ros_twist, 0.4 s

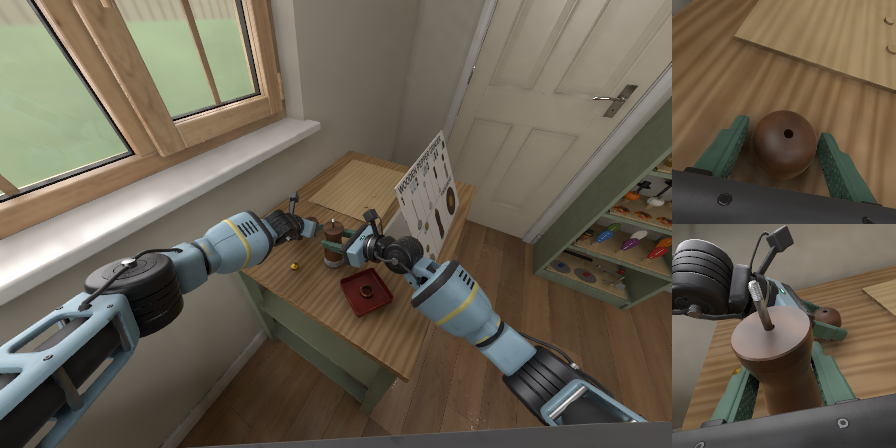R 608 -11 103, 57 75 -34, 79 -61 0, 46. L 756 59 20, 70 -33 -63, -43 -90 -1, 66. Base. Camera 183 -3 565, 72 -3 -69, -4 -100 0

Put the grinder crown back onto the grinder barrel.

right_twist: {linear: {x: 0.000, y: 0.000, z: 0.000}, angular: {x: 0.00, y: 0.00, z: 0.00}}
right_gripper: {position: 0.036}
left_twist: {linear: {x: 0.000, y: 0.000, z: 0.000}, angular: {x: 0.00, y: 0.00, z: 0.00}}
left_gripper: {position: 0.044}
cmd_vel: {linear: {x: 0.000, y: 0.000}, angular: {z: 0.000}}
